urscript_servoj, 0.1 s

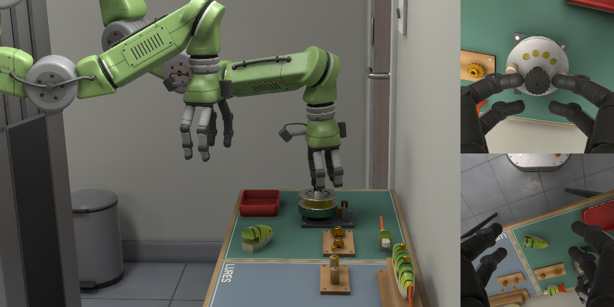R joints -30 -33 91 59 71 -160 11, 393 -17 975, 0 0 -100, 0 100 0, 85, tips 18 -51 147, 18 51 147, -18 51 147, -18 -51 147. L joints -6 7 51 42 38 -119 -18, 583 153 857, 6 3 -100, -44 90 0, 30, tips 18 23 131, 18 -23 131, -18 -23 130, -18 22 130. Torso joints 733. Base. Camera 1024 -1315 1359, -40 88 -27, 92 40 -4
servoj([-0.5262, -0.5720, 1.5900, 1.0263, 1.2313, -2.7940, 0.1870]) # right
rq_move(83) # right
set_thumb([0.018, -0.051, 0.147]) # right
set_index([0.018, 0.051, 0.147]) # right
set_middle([-0.018, 0.051, 0.147]) # right
set_ring([-0.018, -0.051, 0.147]) # right
servoj([-0.1054, 0.1243, 0.8817, 0.7365, 0.6686, -2.0741, -0.3143]) # left
rq_move(195) # left
set_thumb([0.018, 0.023, 0.131]) # left
set_index([0.018, -0.023, 0.131]) # left
set_middle([-0.018, -0.023, 0.130]) # left
set_ring([-0.018, 0.022, 0.130]) # left
set_torso([0.733])
set_base([0.000, 0.000, 0.0000])

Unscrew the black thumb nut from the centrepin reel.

rq_move(82) # right
set_thumb([0.018, -0.052, 0.147]) # right
set_index([0.018, 0.051, 0.146]) # right
set_middle([-0.018, 0.051, 0.146]) # right
set_ring([-0.018, -0.051, 0.146]) # right
servoj([-0.1097, 0.1355, 0.8282, 0.8006, 0.7064, -2.0834, -0.8588]) # left
rq_move(194) # left
set_middle([-0.018, -0.022, 0.130]) # left
set_ring([-0.018, 0.022, 0.131]) # left
set_base([0.000, 0.000, 0.0001])
